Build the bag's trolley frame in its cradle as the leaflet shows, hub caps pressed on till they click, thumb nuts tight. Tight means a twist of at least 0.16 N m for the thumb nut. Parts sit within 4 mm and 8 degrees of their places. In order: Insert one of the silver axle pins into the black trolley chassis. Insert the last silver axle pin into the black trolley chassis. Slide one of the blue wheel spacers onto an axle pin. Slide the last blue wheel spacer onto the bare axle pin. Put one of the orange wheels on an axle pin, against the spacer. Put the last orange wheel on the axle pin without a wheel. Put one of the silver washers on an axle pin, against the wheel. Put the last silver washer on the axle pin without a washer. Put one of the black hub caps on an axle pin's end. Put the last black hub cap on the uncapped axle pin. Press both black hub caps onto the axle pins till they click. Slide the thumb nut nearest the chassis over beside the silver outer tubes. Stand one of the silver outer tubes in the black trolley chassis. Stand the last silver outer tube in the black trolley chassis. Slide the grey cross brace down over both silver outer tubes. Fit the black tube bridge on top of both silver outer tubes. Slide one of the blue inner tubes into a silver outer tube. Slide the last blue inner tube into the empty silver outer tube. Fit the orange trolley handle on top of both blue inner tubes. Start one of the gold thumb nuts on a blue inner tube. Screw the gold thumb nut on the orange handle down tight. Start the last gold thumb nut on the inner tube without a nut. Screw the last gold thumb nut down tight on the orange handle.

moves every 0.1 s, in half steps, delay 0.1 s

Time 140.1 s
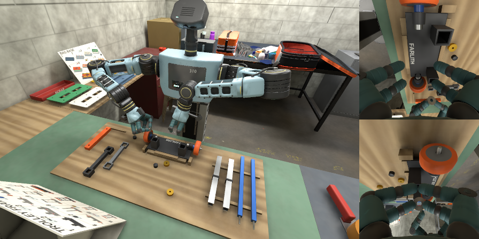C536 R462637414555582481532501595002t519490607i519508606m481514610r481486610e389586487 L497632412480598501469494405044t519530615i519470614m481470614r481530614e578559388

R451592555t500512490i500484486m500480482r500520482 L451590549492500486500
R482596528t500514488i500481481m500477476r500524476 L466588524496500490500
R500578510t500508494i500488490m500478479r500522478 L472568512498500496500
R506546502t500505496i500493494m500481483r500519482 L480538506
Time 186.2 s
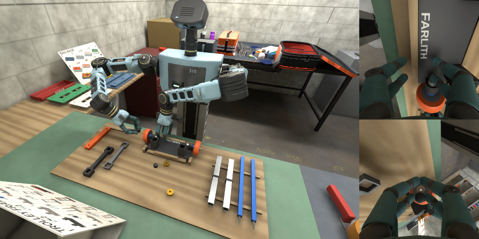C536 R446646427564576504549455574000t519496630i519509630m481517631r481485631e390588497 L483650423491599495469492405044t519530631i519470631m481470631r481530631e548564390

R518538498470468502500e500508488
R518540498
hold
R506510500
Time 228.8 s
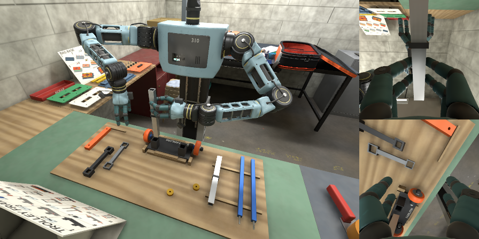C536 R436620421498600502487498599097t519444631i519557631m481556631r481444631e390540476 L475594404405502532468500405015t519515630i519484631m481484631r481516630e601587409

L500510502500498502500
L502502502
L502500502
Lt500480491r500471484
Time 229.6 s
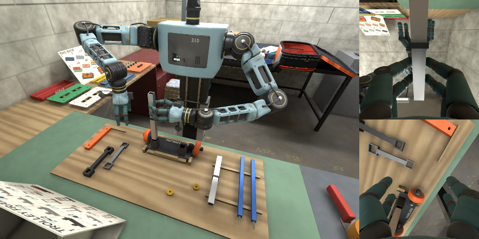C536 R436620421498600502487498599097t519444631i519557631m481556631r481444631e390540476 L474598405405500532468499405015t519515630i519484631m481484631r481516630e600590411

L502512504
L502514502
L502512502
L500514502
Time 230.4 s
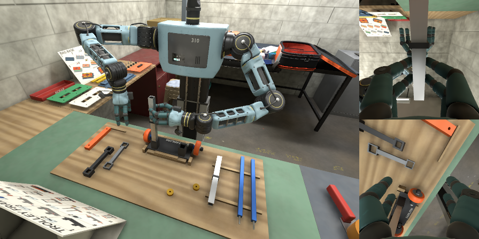C536 R436620421498600502487498599097t519444631i519557631m481556631r481444631e390540476 L474603405406500533467499406015t519516630i519484631m481484631r481516630e598592412

hold
hold
L502512502
L502524502
L502538502
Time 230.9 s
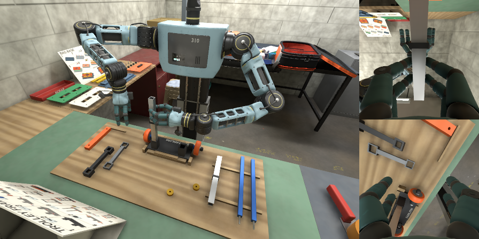C536 R436620421498600502487498599097t519444631i519557631m481556631r481444631e390540476 L474604405406500533467499406015t519515630i519484631m481484631r481516630e598592412

L502542502
L502540502
L502530502
L502518502
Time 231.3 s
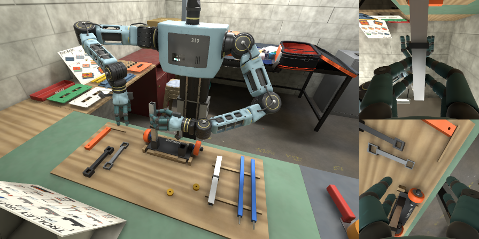C536 R436620421498600502487498599097t519444631i519557631m481556631r481444631e390540476 L474611405406500533467499406015t519516630i519484631m481484631r481516630e596595415

hold
hold
hold
Lt500490496i500518492m500516493r500484493
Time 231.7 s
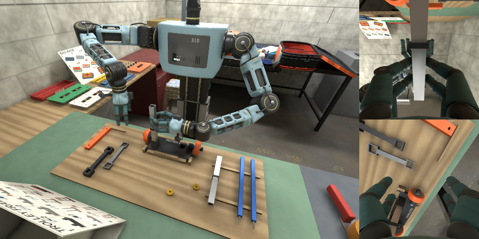C536 R436620421498600502487498599097t519444631i519557631m481556631r481444631e390540476 L474613405406500533467499406016t519516630i519484631m481484631r481516630e596596415

Lt501500500i500499500m500501500r500501500
Lt500502500i500498500m500498500r500502500
Lt500504500i500496500m500496500r500504500
Lt500508500i500491500m500492500r500507500
Lt500508500m500492500r500508500
Lt500505500i500495499m500495500r500505500
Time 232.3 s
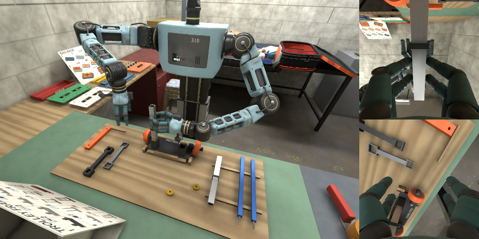C536 R436620421498600502487498599097t519444631i519557631m481556631r481444631e390540476 L475613405406500533467499406026t519521631i519479632m481479631r481521631e596596415

Lt500501500
hold
hold
L522500492500500498500t500506500i500495500m500494500r500505500
L546502481502498494500
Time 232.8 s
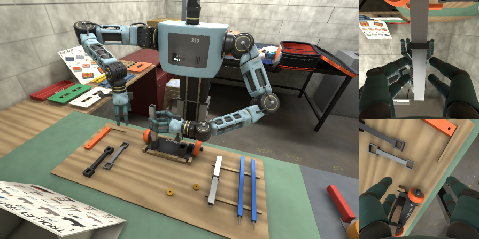C536 R436620421498600502487498599097t519444631i519557631m481556631r481444631e390540476 L475613405406500533467499406036t519526631i519474631m481474631r481526631e596596415

L573510461510494478500
L591518445517488460500m500498500
L597526433525482442500
L593530427529476432500
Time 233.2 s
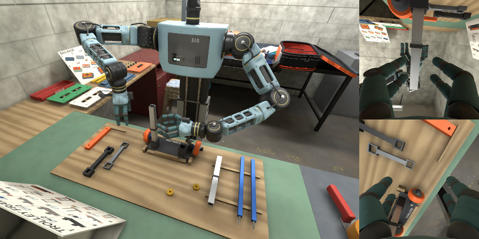C536 R436620421498600502487498599097t519444631i519557631m481556631r481444631e390540476 L487616398405513529472510404046t519531631i519470631m481469631r481530631e604590414

L585532427533468426500
L581530429533460424500
L577528431531452424500
L575528433527446426500
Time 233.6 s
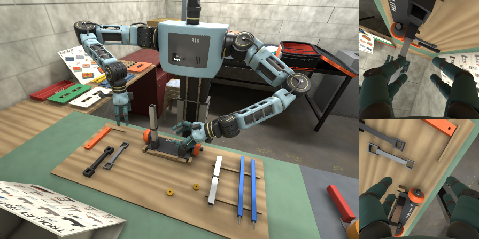C536 R436620421498600502487498599097t519444631i519557631m481556631r481444631e390540476 L501622385414548517500534406046t519531631i519469631m481469631r481530631e613572407

L571528433523442428500
L571530433519438430500
L571530433515434432500
L573532431511430434500
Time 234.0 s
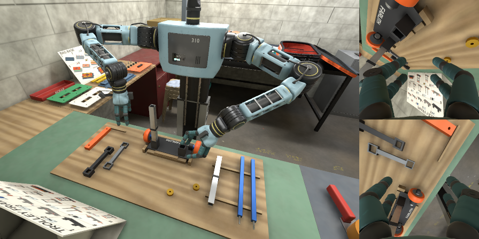C536 R436620421498600502487498599097t519444631i519557631m481556631r481444631e390540476 L514628374437578501546538419046t519531631i519469631m481469631r481531631e614559403

L575534427505428438500
L579538425499428442500
L579544425493432448500
L577552429491442456500
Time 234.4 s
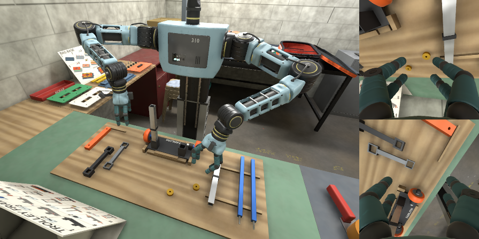C536 R436620421498600502487498599097t519444631i519557631m481556631r481444631e390540476 L528635361471595485584517448046t519531631i519469631m481469631r481531631e610557399

L559556445494460470500
L540554467496478482500
L518538488
L506520498
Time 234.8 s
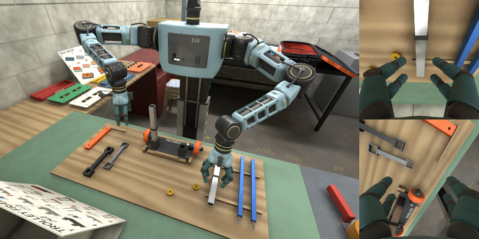C536 R436620421498600502487498599097t519444631i519557631m481556631r481444631e390540476 L538644351491597478595501468046t519531631i519469631m481469631r481531631e605559396

hold
hold
hold
L500516502t500495500i500504500m500505500r500496500
L500532502e486508494
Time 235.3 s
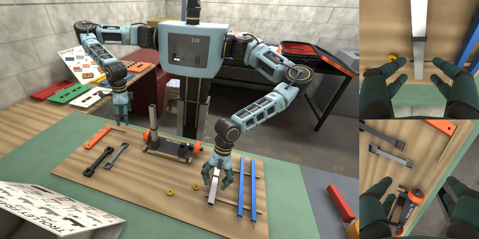C536 R436620421498600502487498599097t519444631i519557631m481556631r481444631e390540476 L538646351492597477595500469046t519531631i519469631m481469631r481531631e604561396

L500546504t500495500i500504500m500505500r500496500
L498546502t500495500i500504500m500505500r500496500
L500538502t500496500i500504500m500505500r500496500
L500526502t500496500i500504500m500505500r500496500
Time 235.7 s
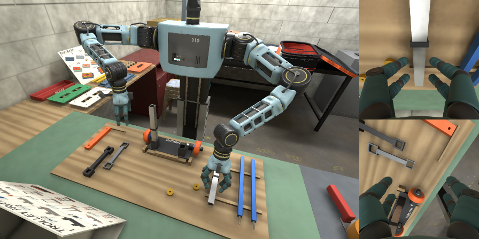C536 R436620421498600502487498599097t519444631i519557631m481556631r481444631e390540476 L538652351493597477595500469036t519525631i519473631m481474631r481526631e602563395

Lt500496500i500504500m500505500r500496500
Lt500496500i500504500m500505500r500496500
Lt500496500i500504500m500505500r500496500
L500500502t500496500i500504500m500505500r500496500
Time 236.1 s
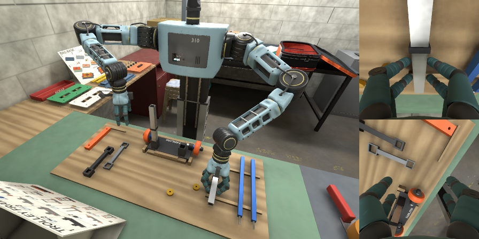C536 R436620421498600502487498599097t519444631i519557631m481556631r481444631e390540476 L538655351493597477595500469026t519520631i519478631m481480631r481522631e601564395

Lt500496500i500504500m500505500r500496500
Lt500501500i500504500m500499500r500496500
Lt500499500i500499500m500502499r500500501
L502500502t500492497i500511496m500514495r500489496
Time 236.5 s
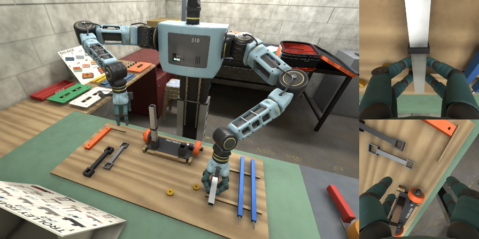C536 R436620421498600502487498599097t519444631i519557631m481556631r481444631e390540476 L538655351492597477595500469020t519518631i519482631m481482632r481518631e601564395

Lt500483494i500523490m500525489r500477490
Lt500479490i500530484m500532482r500469483
Lm500531483
hold
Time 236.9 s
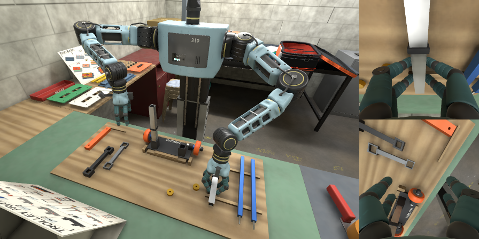C536 R436620421498600502487498599097t519444631i519557631m481556631r481444631e390540476 L538656351492597477595500469016t519515630i519484630m481485631r481517631e601564395

R512496498498504496500 L500486504r500471484
R528490492496510490500 L500466504500500502500
R550484483494524478500 L494440512500510510500
R572478477490538466500 L486416524502526522500
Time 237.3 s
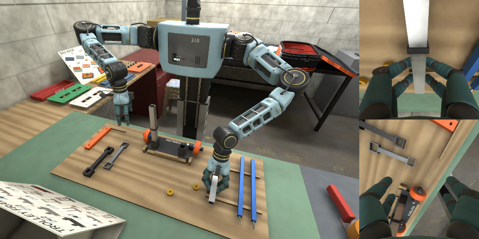C536 R439619420501600501490500599097t519444631i519557631m481556631r481444631e390540475 L538653351492597477595501469016t519515630i519484630m481485631r481516630e602564395

R586474473489550454500 L479406538505542536500
R592470471491556446500e498506506 L473404548505556548500
R588472471493552446500e498506504 L469412552501562556500
R576476473497542456500 L467418552497566562500
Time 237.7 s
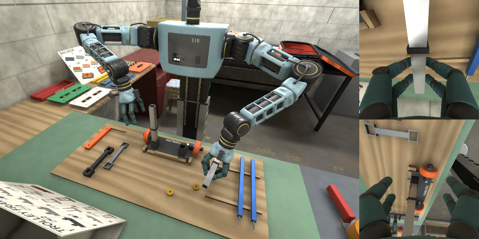C536 R453615415525596491519504598097t519444631i519557631m481556631r481444631e390541475 L534638358467593484582520447016t519515630i519484630m481485631r481516630e612558401

R556482479500528470500 L467426552493564566500
R532490490 L469430548487562568500
R514496498500506492500 L469432548481558572500
L469434548477554574500
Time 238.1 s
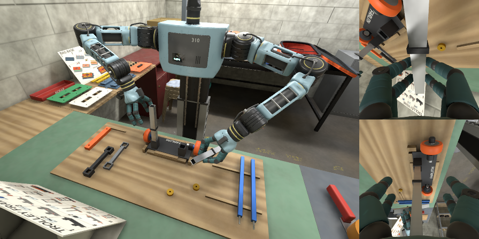C536 R462612411539591486534500594097t519444631i519557631m481556631r481444631e391542473 L527625367433574500545541421016t519515630i519484630m481485631r481516630e621556409

L469434548473550576500
L469434546471544578500
L467434546469540582500
L463432551469534584500
